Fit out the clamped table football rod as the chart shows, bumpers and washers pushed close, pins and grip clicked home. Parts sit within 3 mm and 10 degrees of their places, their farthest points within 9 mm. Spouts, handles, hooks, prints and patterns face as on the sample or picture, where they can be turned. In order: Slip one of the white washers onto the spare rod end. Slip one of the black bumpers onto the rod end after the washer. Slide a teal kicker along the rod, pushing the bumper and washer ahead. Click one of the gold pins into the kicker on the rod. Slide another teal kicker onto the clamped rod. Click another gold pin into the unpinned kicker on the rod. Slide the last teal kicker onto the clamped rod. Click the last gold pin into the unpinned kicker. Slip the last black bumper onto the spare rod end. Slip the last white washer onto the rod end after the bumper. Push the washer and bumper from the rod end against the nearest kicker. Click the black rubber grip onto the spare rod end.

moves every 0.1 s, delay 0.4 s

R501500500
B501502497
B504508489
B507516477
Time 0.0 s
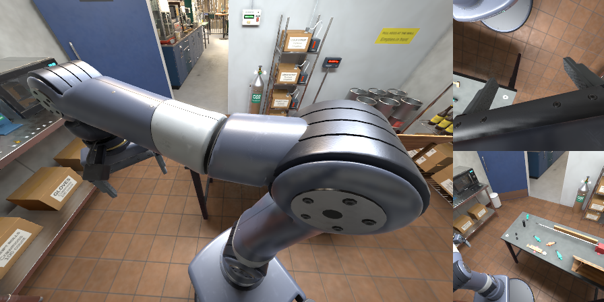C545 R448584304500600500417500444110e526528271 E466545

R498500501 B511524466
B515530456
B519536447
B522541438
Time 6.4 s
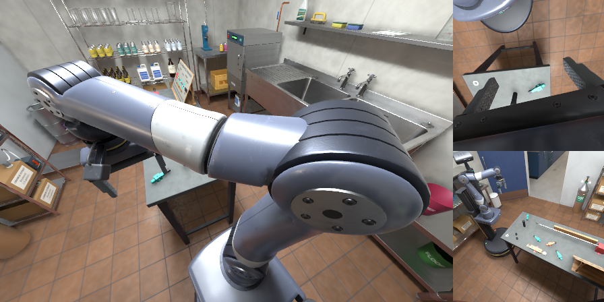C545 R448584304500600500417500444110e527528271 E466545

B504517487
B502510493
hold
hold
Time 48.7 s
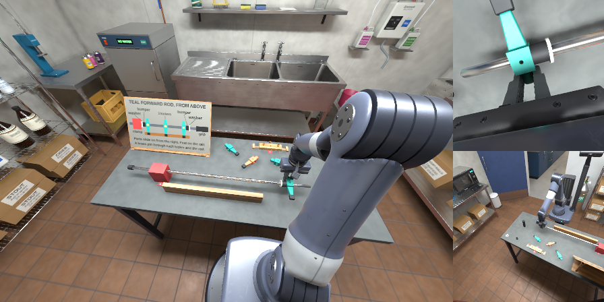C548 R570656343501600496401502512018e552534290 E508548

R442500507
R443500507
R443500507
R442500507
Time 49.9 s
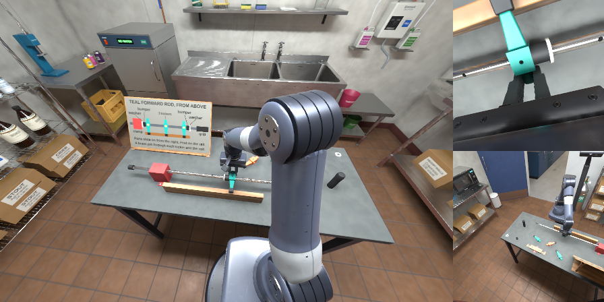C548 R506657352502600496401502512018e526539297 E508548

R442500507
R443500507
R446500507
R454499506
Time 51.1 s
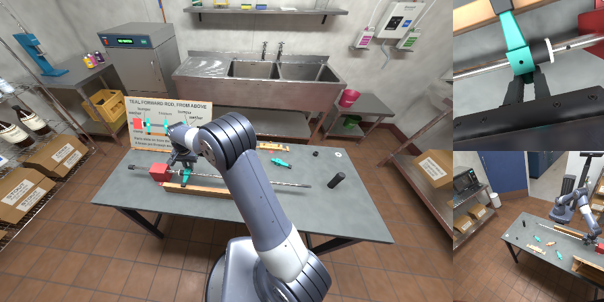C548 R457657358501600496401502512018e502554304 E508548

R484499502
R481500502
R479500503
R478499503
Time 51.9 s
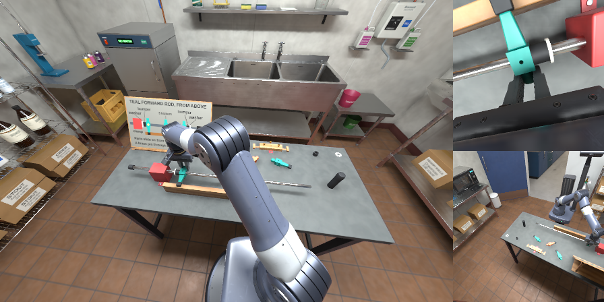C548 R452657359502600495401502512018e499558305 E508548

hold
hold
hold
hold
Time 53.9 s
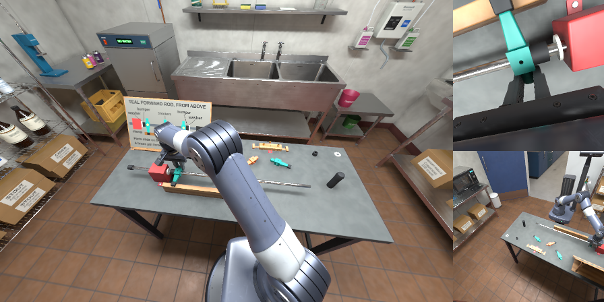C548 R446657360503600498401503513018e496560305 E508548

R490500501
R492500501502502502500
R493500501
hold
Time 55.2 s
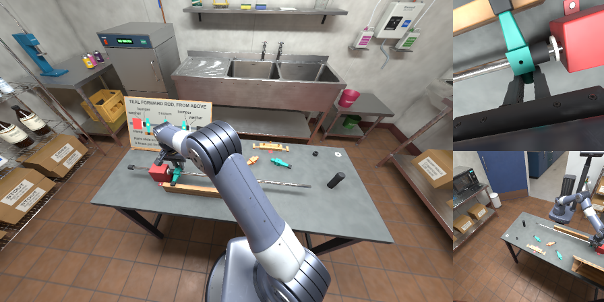C548 R446657360503600499401503514018e497559304 E508548

R491498501
R489499501
R488499502
R488499502
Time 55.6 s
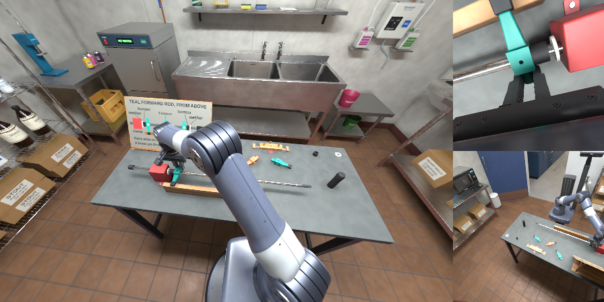C548 R446657360504600498401504515018e496560304 E508548

hold
R489499502
R491500501502502503500
R493500501
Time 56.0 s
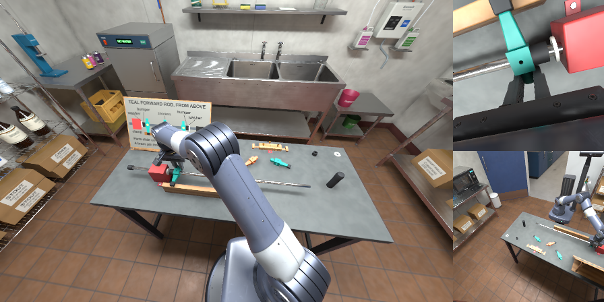C548 R445657360505600498401505513018e494561305 E508548

hold
hold
R497500500500502502500
R502500499499503502500
R505499499
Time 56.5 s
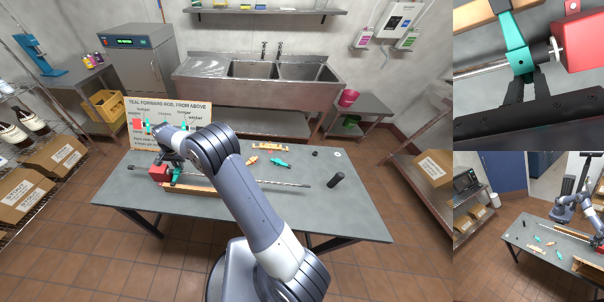C548 R445657360504600499401504513018e495560305 E508548

R507499499500502502500
hold
hold
R499498500
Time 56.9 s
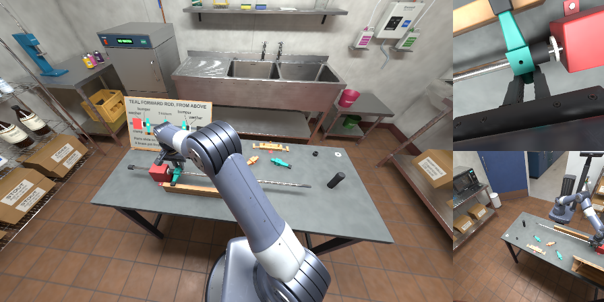C548 R446657360502600498401502515018e497559304 E508548

R496498501
R494499501
R494499501
R493499501
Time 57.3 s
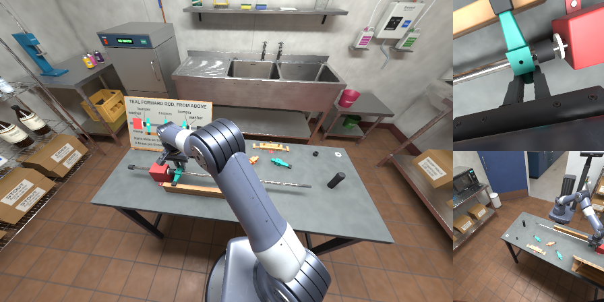C548 R448657359501600498401501516018e498558304 E508548

R491499501
R490499502501502501500
R490499502
R490499502
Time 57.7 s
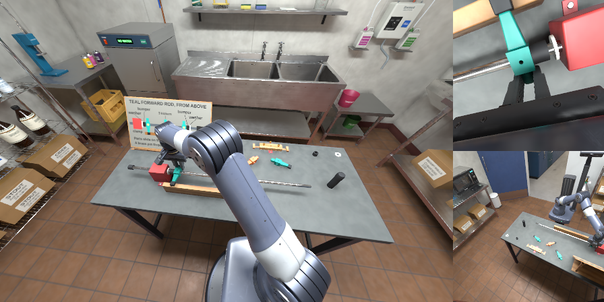C548 R446657360502600497401502515018e496560305 E508548

hold
hold
R494499501
R496500500501501501500
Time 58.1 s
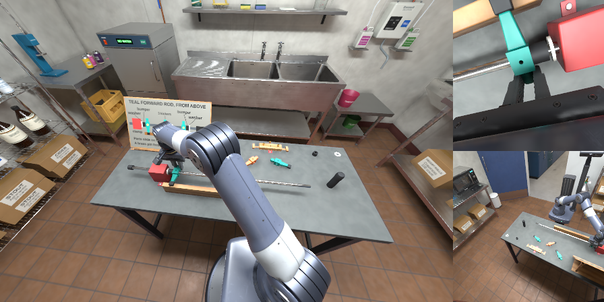C548 R444657360502600497401503514018e495561305 E508548

R499500499501501500500
hold
R499500499
hold
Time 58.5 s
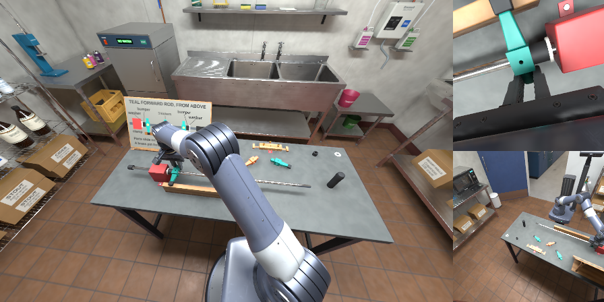C548 R444657360502600497401503514018e495561305 E508548

hold
R497500500501500502500
R495499500501500503500
R495499500501501503500
R494499500
R494499500
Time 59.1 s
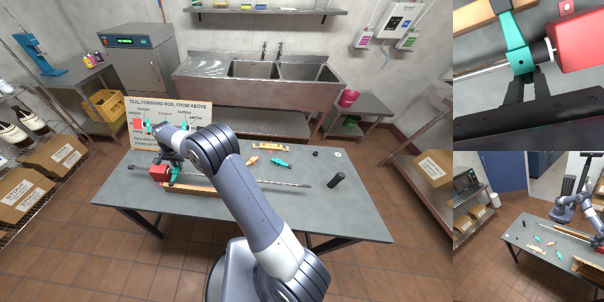C548 R444657360502600498401503514018e495561305 E508548

hold
R494499500
hold
R497499500501500501500
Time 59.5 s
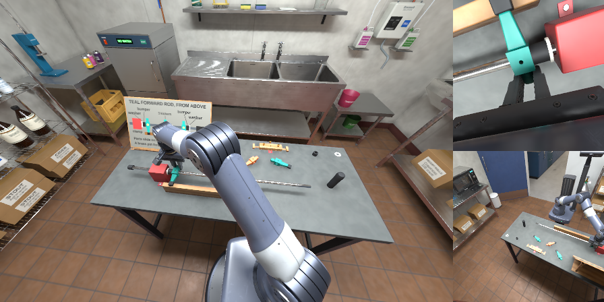C548 R444657360501600498401501514018e495561305 E508548

R500500499
R500500499501500500500
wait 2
R496500500501501502500
R494499500501502502500
R492499500
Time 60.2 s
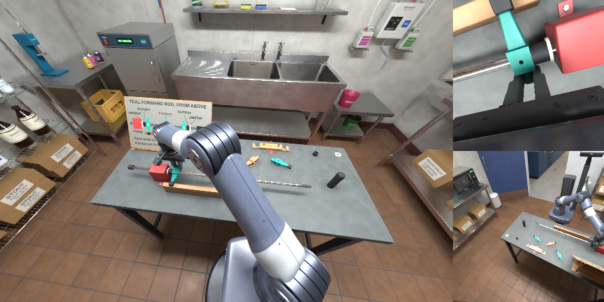C548 R444657360501600499401502513018e496560305 E508548

R491499501501502502500
R491499501
hold
R492499500
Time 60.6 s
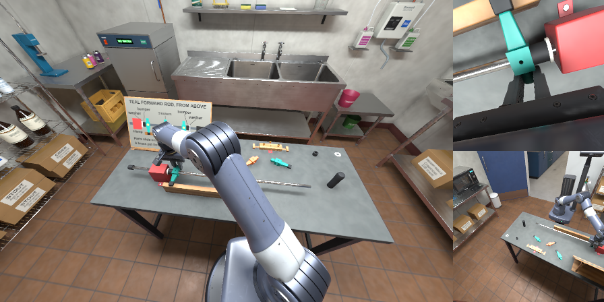C548 R444657360501600499401501513018e495561305 E508548

R494499500
R499499500500501501500
R503500499500500500500
R504500499
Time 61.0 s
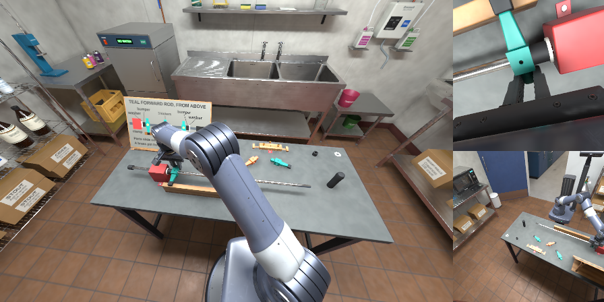C548 R443657360501600499401501513018e495561305 E508548

hold
hold
hold
hold
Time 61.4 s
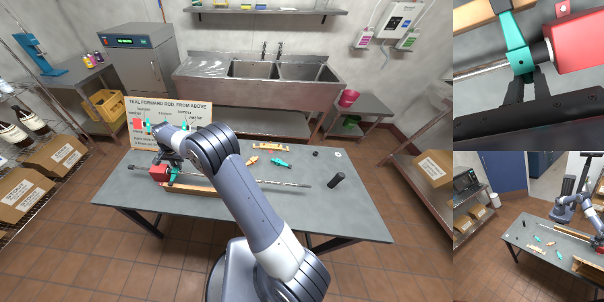C548 R444657360501600499401501513018e496560304 E508548

R500499499
hold
hold
hold
hold
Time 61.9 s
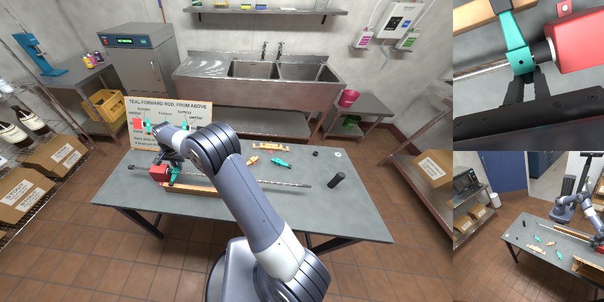C548 R444657360501600499401501514018e496560304 E508548

hold
R502499499
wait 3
R500499500
R499499500
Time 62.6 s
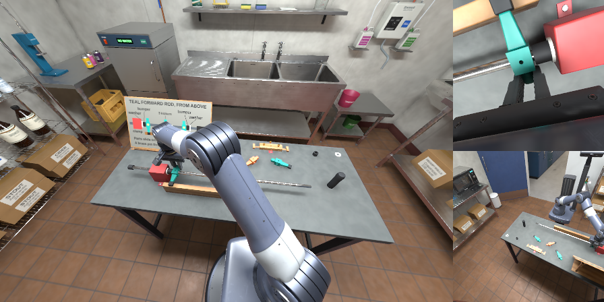C548 R444657360501600499401501513018e496560304 E508548

R499499499
R499499499
hold
hold
hold
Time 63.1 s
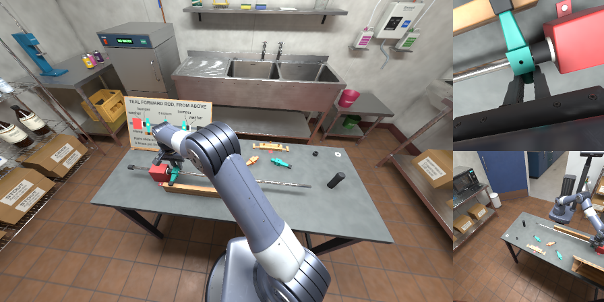C548 R444657360501600499401501513018e496560304 E508548

R501499499500500500514
hold
hold
hold
R501496500
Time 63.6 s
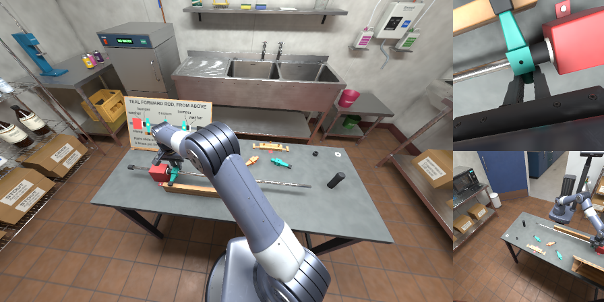C548 R443657360501600499401501513019e495560304 E508548

R501492500
R503485500
R507477502
R516470506500500500495
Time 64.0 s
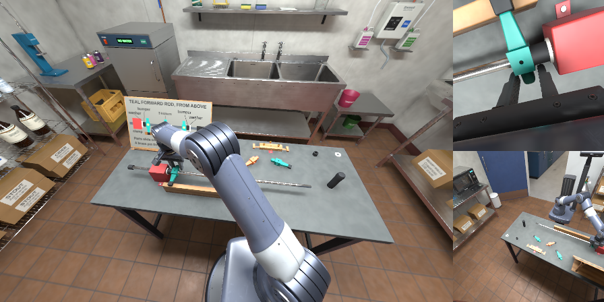C548 R443657360501600499401501513032e496560304 E508548

R525467510
R535470513
R542478516
R547488518
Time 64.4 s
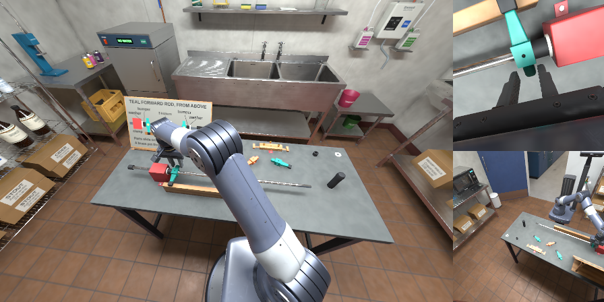C548 R445649361501600499401501513031e499556303 E508548

R549497519
R551503520
R552506521
R553507521
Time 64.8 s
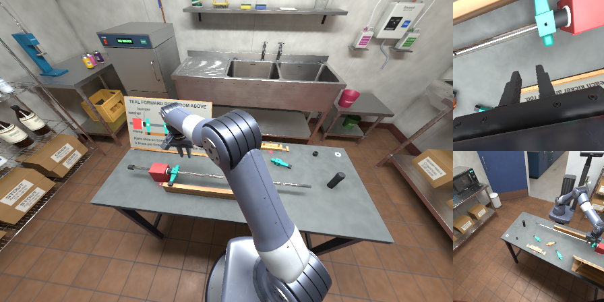C548 R461638367501600499401501513027e509550303 E508548

R552507521501500500500
R552507520
R552506520
R553506520
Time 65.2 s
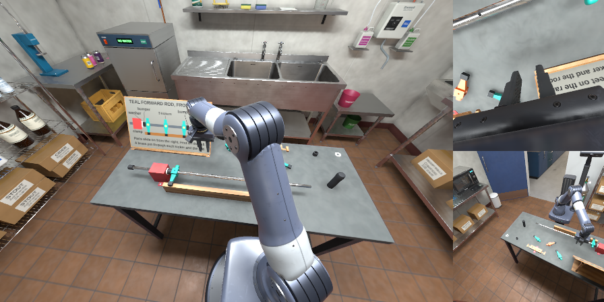C548 R483640376501600499401501513027e519548307 E508548

R553507521
R552507520
R553507521
R552506520
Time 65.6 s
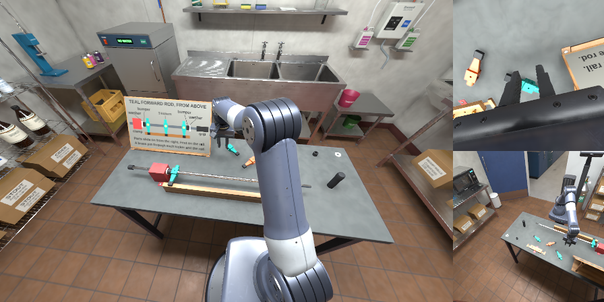C548 R505643385500600499401500513027e528549311 E508548

R551506520
R552507520
R553507521
R547508518
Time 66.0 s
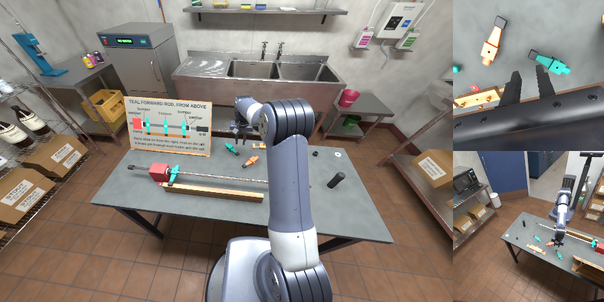C548 R528646394500600499401500513027e538553318 E508548

R540511515501500500500
R528513510
R516513506
R507510502
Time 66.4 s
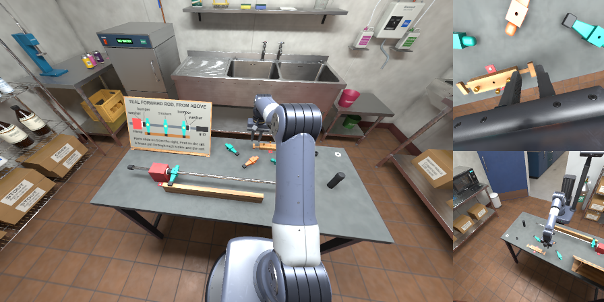C548 R550650403500600499401500513027e548561325 E508548

hold
hold
hold
hold
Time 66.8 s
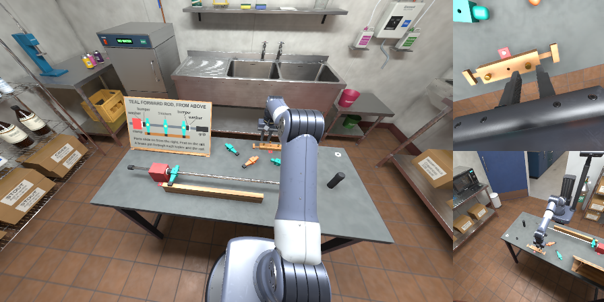C548 R560656407500600500401500513027e552566328 E508548

R499504499
R499509499
R499514499
R499515499
R500511499
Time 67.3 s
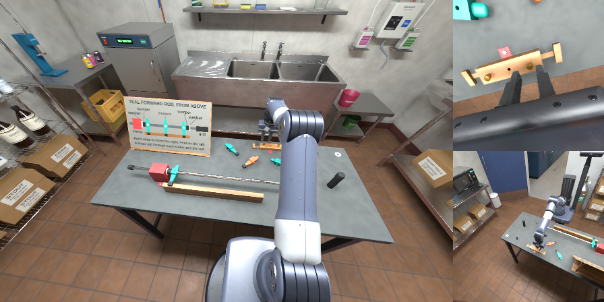C548 R561656407500600500401500513027e552566328 E508548

R500505499
hold
hold
R500499499500499500473
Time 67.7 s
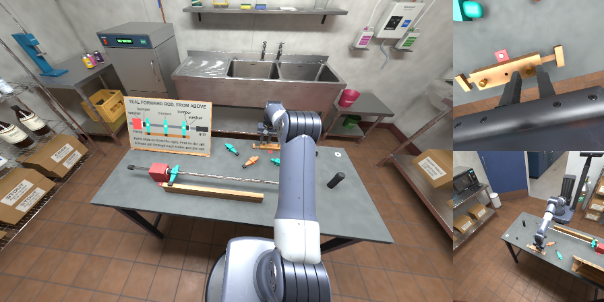C548 R560662407500600500401500513027e552569330 E508548

hold
hold
hold
hold
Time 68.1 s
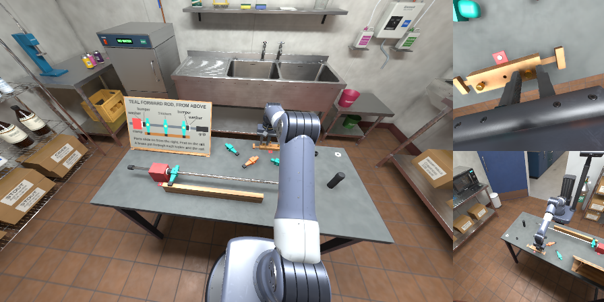C548 R560663407500600500401500513022e552569330 E508548

hold
hold
hold
R501495500
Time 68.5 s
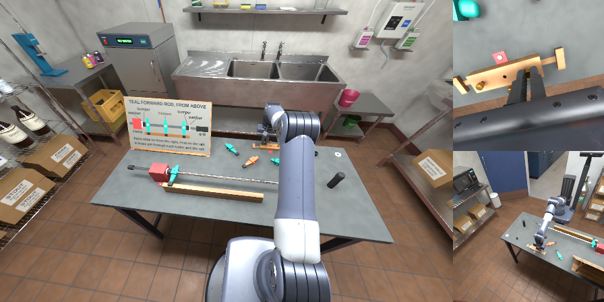C548 R560663407500600500401500512008e552569330 E508548

R501490499
R499483498
R496478497
R488477494
R478480489
R466484483
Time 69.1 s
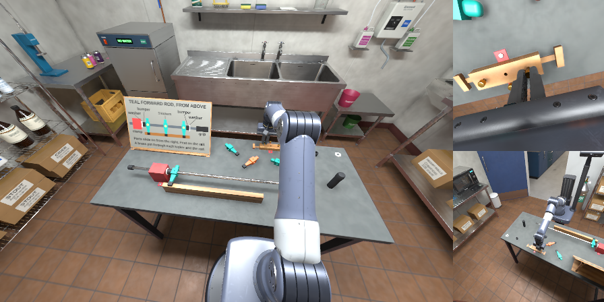C548 R560659407500600500401500512008e552567329 E508548

R458489478
R451491475
R450492475
R450492475
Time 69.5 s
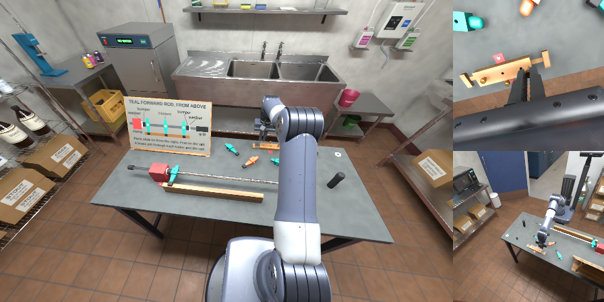C548 R551651403500600500401500512008e547560324 E508548

R451492475
R450492475
R449492475
R450492475
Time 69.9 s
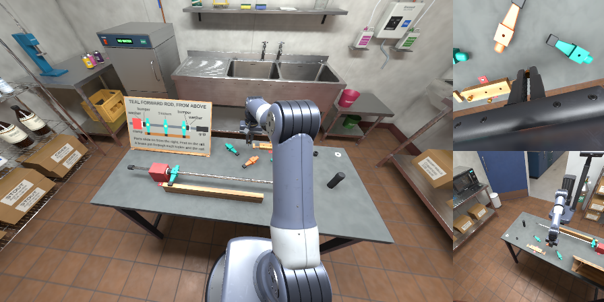C548 R529648393501600500401501513008e537552316 E508548

R451492475
R450492475
R451492475
R450492475
